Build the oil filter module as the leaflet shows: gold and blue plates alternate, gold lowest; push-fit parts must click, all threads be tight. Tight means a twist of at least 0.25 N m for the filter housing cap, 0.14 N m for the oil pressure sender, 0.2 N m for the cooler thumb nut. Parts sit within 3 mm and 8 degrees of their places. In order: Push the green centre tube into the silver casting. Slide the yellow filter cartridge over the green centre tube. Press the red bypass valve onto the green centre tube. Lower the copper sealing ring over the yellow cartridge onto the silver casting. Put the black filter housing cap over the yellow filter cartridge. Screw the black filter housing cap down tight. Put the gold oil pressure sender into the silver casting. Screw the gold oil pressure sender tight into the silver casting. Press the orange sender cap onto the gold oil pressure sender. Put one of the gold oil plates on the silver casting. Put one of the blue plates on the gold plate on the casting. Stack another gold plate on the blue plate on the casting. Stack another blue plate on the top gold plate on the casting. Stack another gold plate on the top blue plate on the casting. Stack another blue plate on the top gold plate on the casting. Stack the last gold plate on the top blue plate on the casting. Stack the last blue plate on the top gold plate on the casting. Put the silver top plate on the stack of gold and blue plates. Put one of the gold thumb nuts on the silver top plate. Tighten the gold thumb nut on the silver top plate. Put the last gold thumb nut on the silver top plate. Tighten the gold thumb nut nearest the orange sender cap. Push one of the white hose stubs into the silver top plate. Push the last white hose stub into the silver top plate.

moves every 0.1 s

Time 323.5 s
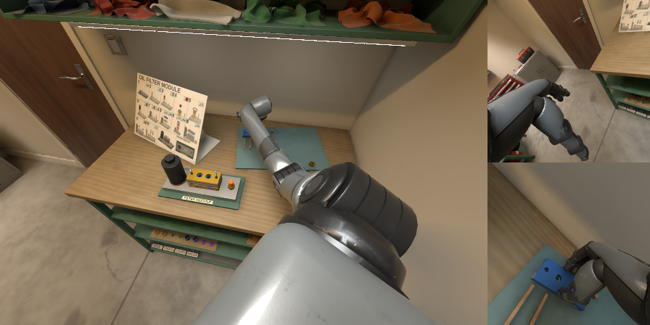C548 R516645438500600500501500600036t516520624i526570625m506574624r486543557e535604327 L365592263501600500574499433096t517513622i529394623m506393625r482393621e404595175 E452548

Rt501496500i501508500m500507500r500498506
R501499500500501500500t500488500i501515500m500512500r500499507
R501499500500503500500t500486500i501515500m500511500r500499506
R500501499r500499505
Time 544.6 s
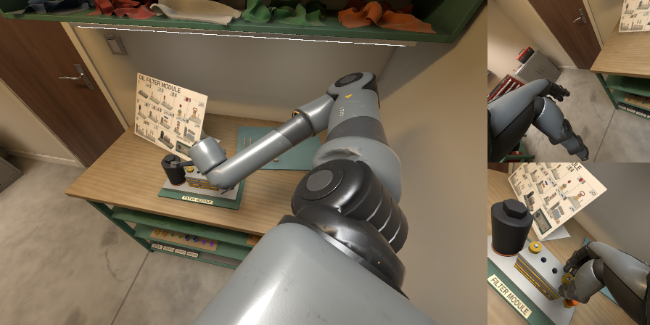C548 R476626354500600500501500600026t517526624i525568625m506568625r487540567e562551344 L365592263501600500574499433096t517513622i529394623m506393625r482393621e404595175 E452548

R500500500500502500500t500505500i500495500m500495500
R500500500500503500500
R499499501500503500500t500505500i500495500m500494500
R500500500500503499500t500501500i500499500m500498499
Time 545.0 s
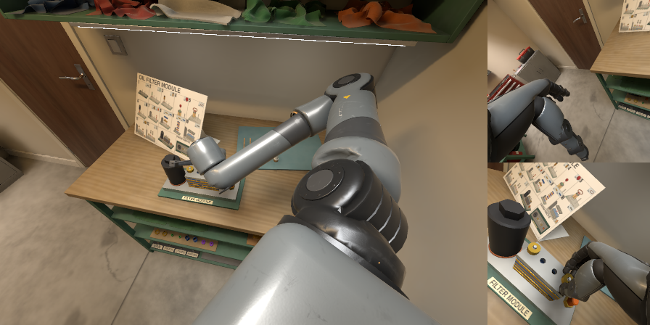C548 R476626354500600500505500600019t516528624i525563625m506565626r487540567e561552344 L365592263501600500574499433096t517513622i529394623m506393625r482393621e404595175 E452548

R500500500500503499500t502514496i500495498m500493497r500500498
R500500500500503500500t503526490i499489496m500488494r500500497
R500500500500504500500t504531487i499486495m500485493r500500497
R500499500500505500500t503523492i499491497m500488495r500500497
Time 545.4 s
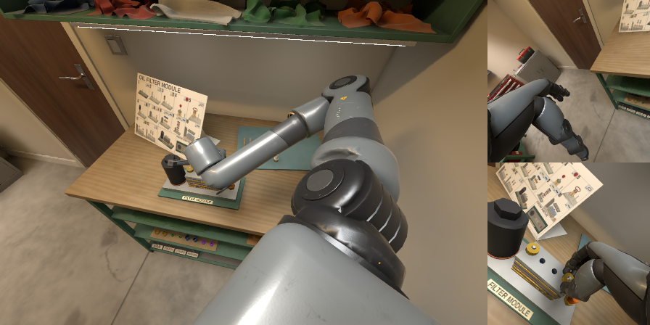C548 R476626354500600500510500599015t516531623i525561624m506564625r487540564e559553345 L365592263501600500574499433096t517513622i529394623m506393625r482393621e404595175 E452548

R500499501500511500500t503521492r500500497
R501499501500517500500t504523492i499490497m500487495r500500497
R502499500500520500500t505525490m500486494r500500497
R503499500500520500500t507527489i499489496r500500497e486506504 L501499500
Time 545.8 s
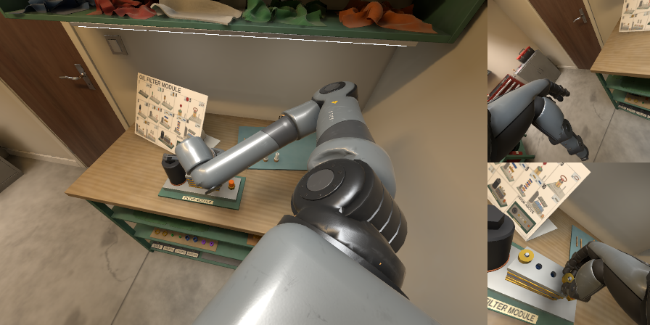C548 R476626354500600500534500594015t512531623i525561624m506565625r487540560e556557346 L365592263501600500574499433096t517513622i529394623m506393625r482393621e405595175 E452548

R503499500500514500500 L502499500
R504499500500508500500t510526490i499490496r500501498 L502499500
Ri499491497 L502499500
hold
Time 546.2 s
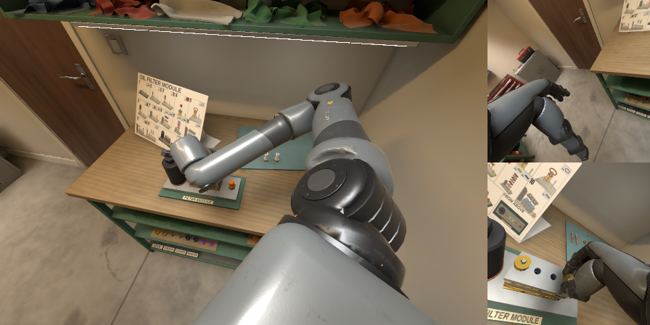C548 R476626354499600500543500590013t518532623i525559623m506565625r487541558e553558347 L366592263501600500574499433096t517513622i529394623m506393625r482393621e405595175 E452548

R505500499500501499500t507524491i499492497r500501499
Rt503522492
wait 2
Rt501511497i500497499m500493497
Rt500501500i500501500m500499500
R505499498t500499500m500501500
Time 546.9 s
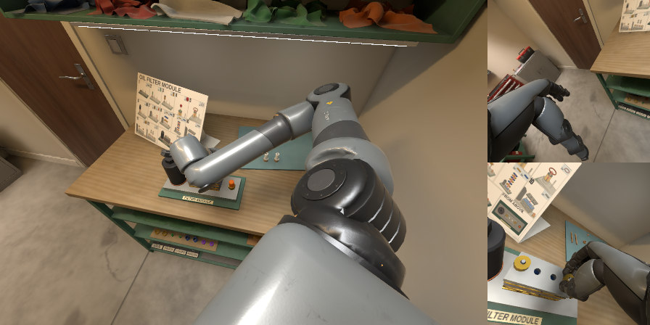C548 R476626354499600500543500590015t519531623i525560624m506565625r487542557e553558347 L366592263501600500574499433096t517513622i529394623m506393625r482393621e405595175 E452548

Rt500499500i500501500m500502500
Rt500499500i500501500m500503500
R501501499t499499499i500501499m500503500 L500499498
Rt498495499i501506500m500504500r500499504
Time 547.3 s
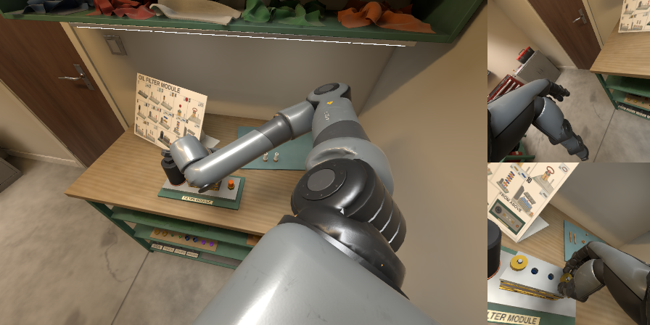C548 R476626354500600500544500590021t520528624i525563624m506568625r487542557e552558347 L365592263501600500574499433096t517513622i529394623m506393625r482393621e404595175 E452548

Rt497494500i501508501r500499505
Rt497494500r500499505 L501500500
Rt498498501i500502501r500499505
Rr500499505
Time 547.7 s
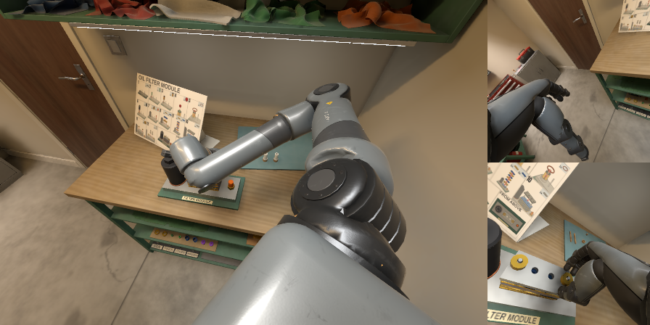C548 R476626354500600500544500590032t517522623i526571625m506571625r487541563e552558347 L365592263501600500574499433096t517513622i529394623m506393625r482393621e404595175 E452548

Rt500501500
hold
hold
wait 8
R501500500 L500500501
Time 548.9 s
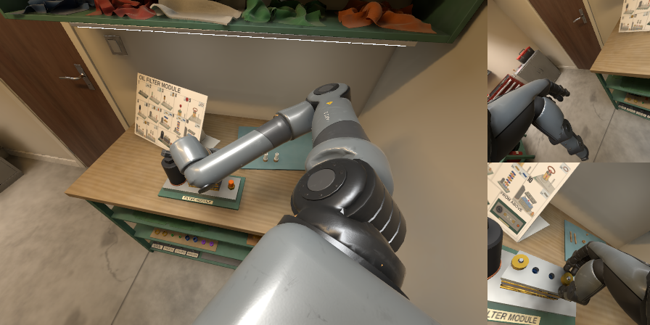C548 R476626354500600500544500590031t517523623i526570625m506571625r487540566e552558347 L365592263501600500574499433096t517513622i529394623m506393625r482393621e404595175 E452548

hold
R500499500 L500500500
L500500499
hold
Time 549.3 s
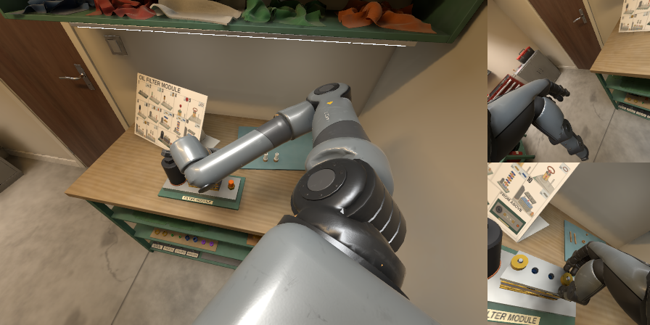C548 R476626354500600500544500590031t517523623i526570625m506571625r487540566e552558347 L365592263501600500574499433096t517513622i529394623m506393625r482393621e404595175 E452548

R500498499t500498500i500502499m500502499
R500494499
R499489500500498500500i500502500m500501500
R497486501500495500500
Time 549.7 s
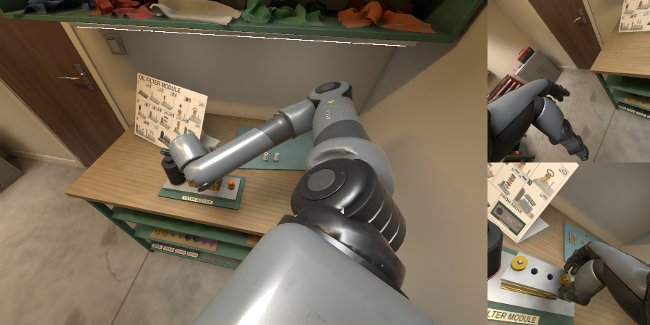C548 R476623354500600500543500590034t517521623i526572624m506572624r487540566e553557347 L365592263501600500574499433096t517513622i529394623m506393625r482393621e404595175 E452548

R490486502500491500500
R479488503500487500500
R470492505500484500500
R464497507500483500500
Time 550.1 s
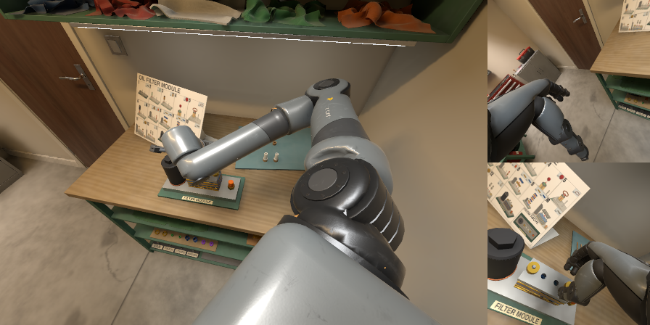C548 R468619355500600500525500597035t517521623i526573625m506572625r487540566e549556348 L365592263501600500574499433096t517513622i529394623m506393625r482393621e404595175 E452548

R464500507500483500500
R468502506500483500500
R476503504500485501500
R485503502500488501500
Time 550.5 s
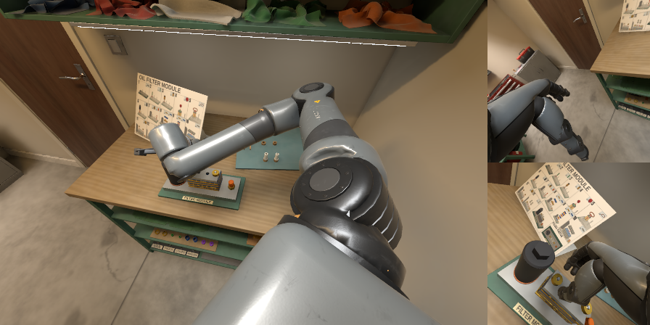C548 R454619358501600500501500600035t517521623i526573625m506572625r487540566e543558349 L365592263501600500574499433096t517513622i529394623m506393625r482393621e405595175 E452548

R493502501500492501500
hold
hold
R500501500i500499500
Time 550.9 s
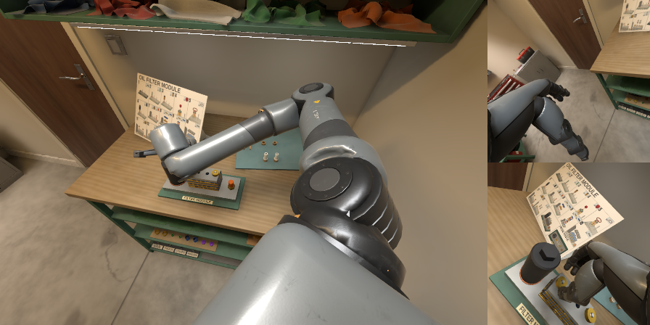C548 R452620358500600500494500600035t517521623i526573625m506572625r487540566e543558349 L365592263501600500574499433096t517513622i529394623m506393625r482393621e404595175 E452548

R500505500500500500500t500501500e499500500
R500509500t501509499i500495499m500496499r500500499e498502500
R500512500t500502500i500497500m500498500r500500501e498503500
R500513500t500506499i500496499m500497499r500501500
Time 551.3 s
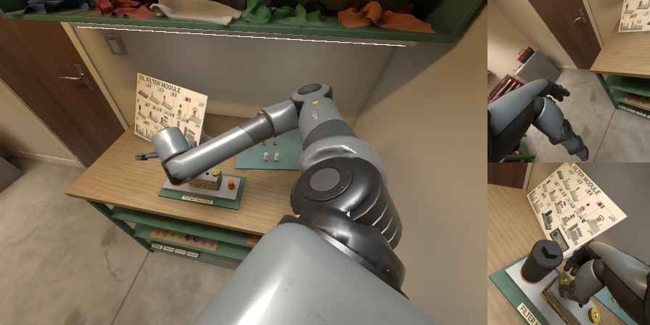C548 R452623358500600500494500600027t517526623i526569624m506570624r487540566e543559349 L365592263501600500574499433096t517513622i529394623m506393625r482393621e404595175 E452548

R500510500t501514496i499492498m500492498r500500498
R500506500t500502500i500499500m500499500r500500499
R500502500t500495501i500503501r500500501
Rt500493502m500503501
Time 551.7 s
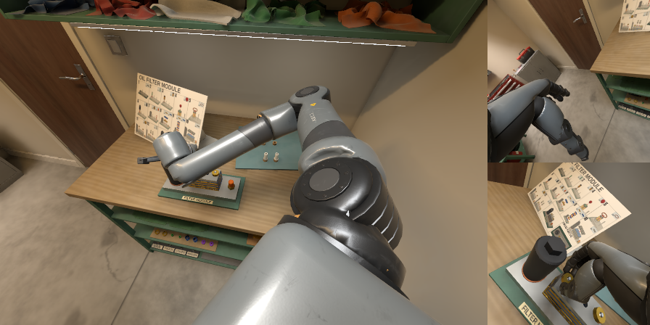C548 R452626358500600500494500600022t517528623i525567624m506568624r487540566e542560349 L365592263501600500574499433096t517513622i529394623m506393625r482393621e404595176 E452548

Rr500500501
Rt500498500
Rt500504500i500498500m500498500
R501500500500501500500t500506500i500496500m500496500
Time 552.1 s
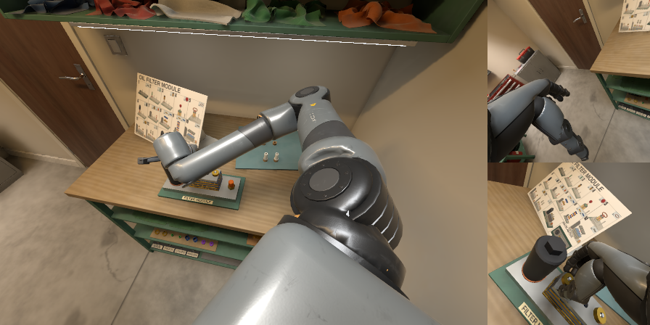C548 R452626358500600500494500600025t517526624i525567625m506568624r487540567e542560349 L365592263501600500574499433096t517513622i529394623m506393625r482393621e404595175 E452548

R500500500500503500500i500495500m500496500
R500500500500504500500t500505500i500495500m500496500
R500500500500503500500t500499500i500495500m500501500
R500500500500503500500t501514495i500494498m500494497r500500499
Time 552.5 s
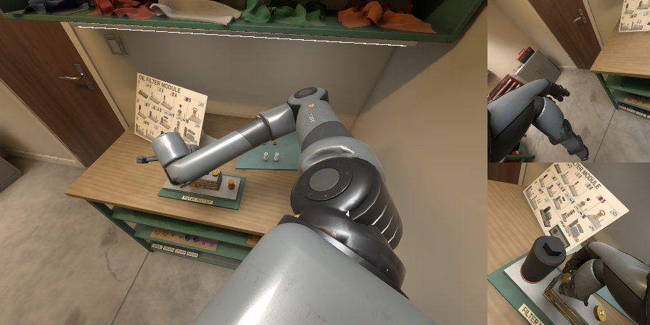C548 R452626358500600500499500600019t517529624i525562625m506566624r487540567e541561349 L365592263501600500574499433096t517513622i529394623m506393625r482393621e404595175 E452548

R500500500500503500500t503529488i499488495m500487494r500500497
R500500500500503500500t504530488i499488495m500486494
R500499501500505500500t504527490r500500497
R501499501500511500500r500500497
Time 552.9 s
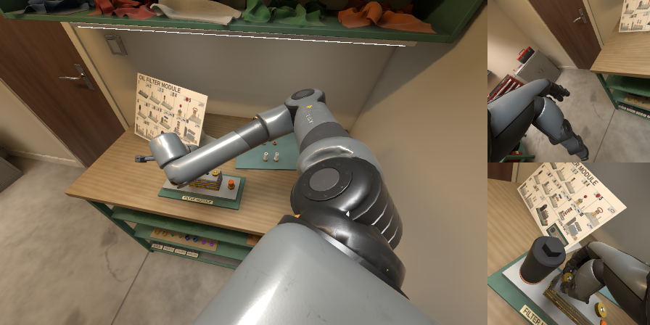C548 R452626358500600500506500600015t516531623i525561624m506565624r487541563e540562349 L365592263501600500574499433096t517513622i529394623m506393625r482393621e404595175 E452548

R501499501500517500500r500500497
R502499500500520500500t506530487i499487495m500485494r500500497
R503499501501520499500t507531486i499486495m500484494r500500497 L501499501
R503499501501514499500t509533485i499485494m500483493
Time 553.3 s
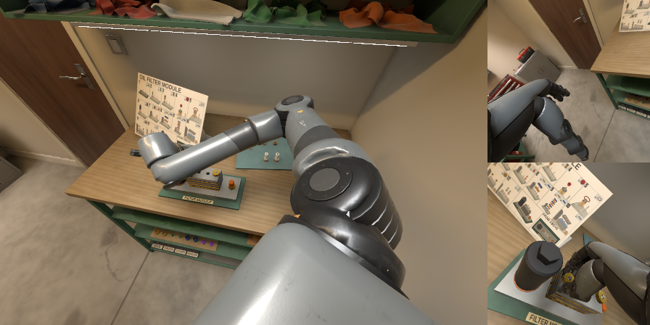C548 R453626358500600500533500595015t512532623i525561624m506565624r487541559e535566349 L366592263501600500574499433096t517513622i529394623m506393625r482393621e405595175 E452548

R504499500500508500500t510532486i499486495r500501498
Rt511531487i499488495m500484493r500501498
Rt512529488i499489496m500485494
R504499500500501499500t512528489m500486494r500501499
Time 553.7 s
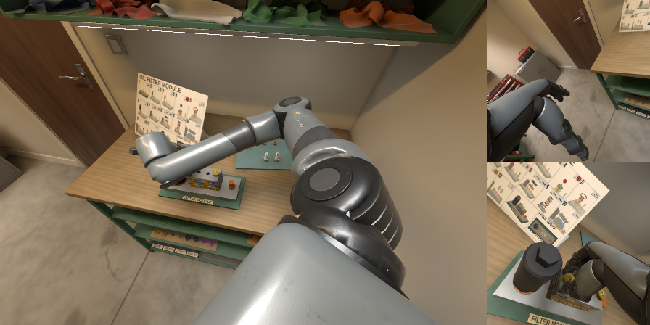C548 R453626358500600500536500593015t512532623i525561624m506565624r487542557e533567348 L366592263501600500574499433096t517513622i529394623m506393625r482393621e405595175 E452548

Rt512527489i499490496
Rt512526490i499490497r500501499
Ri499491497m500487495 L502499500
Rt509519494i499493498m500490497
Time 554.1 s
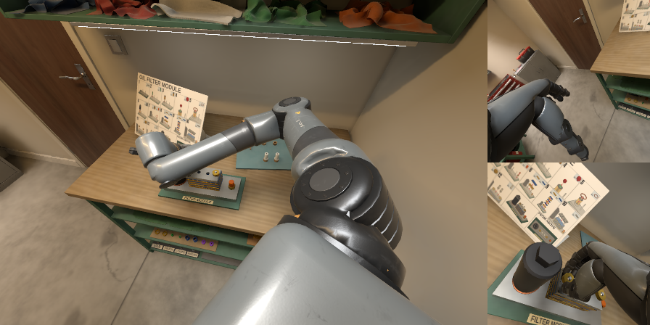C548 R453626358500600500536500593015t513531623i525561624m506565624r486543556e533567349 L366592263501600500574499433096t517513622i529394623m506393625r482393621e405595175 E452548

Rt502507498i500497499m500497499
Rt499500500i500500499m500501500r500500501
Rt500499500i500501500m500502500
R503500499t500499500i500502500m500502500 L501499498
Rt500499499i500502500m500503500
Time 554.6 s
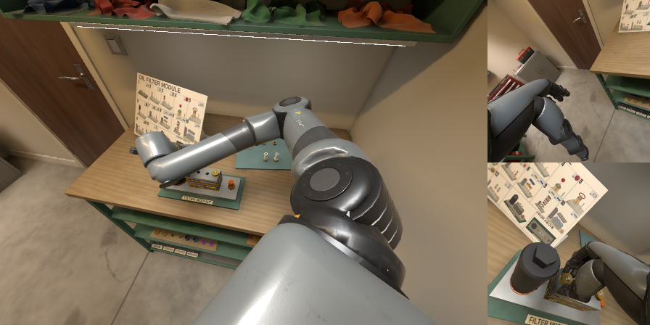C548 R453626359500600500537500593021t513528623i525564624m506567624r486543557e533567349 L365592263501600500574499433096t517513622i529394623m506393625r482393621e404595175 E452548

Rt501495499i500505500m500506500r500499501
Rt503494500i501507500m500504500r500499505
Ri500505500m500501500r500498506 L500500500
Rt503499500r500498506
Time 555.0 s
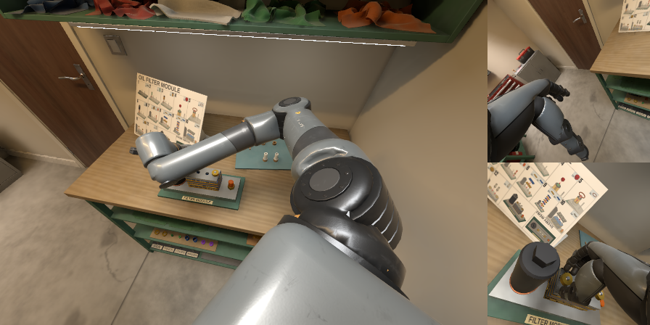C548 R453626358500600500537500593032t515522623i526570624m506571624r487541561e533567349 L365592263501600500574499433096t517513622i529394623m506393625r482393621e405595175 E452548

Rt502500500r500499505
hold
hold
R500498500500498500500r500500501e501495501
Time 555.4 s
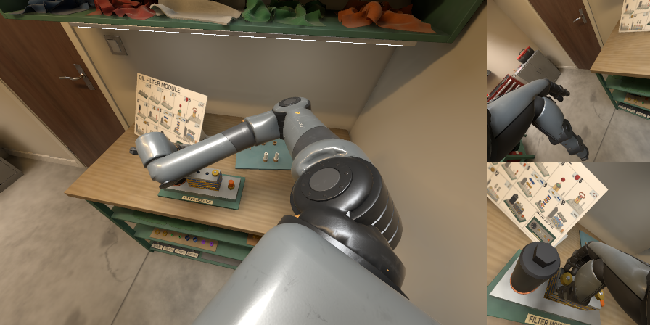C548 R453626358500600500537500593032t517522623i526571624m506570624r487540566e532567349 L365592263501600500574499433096t517513622i529394623m506393625r482393621e404595175 E452548

R500495500500495500500
R500490500500491501500
R500487500500486500500
R500486499500484500500
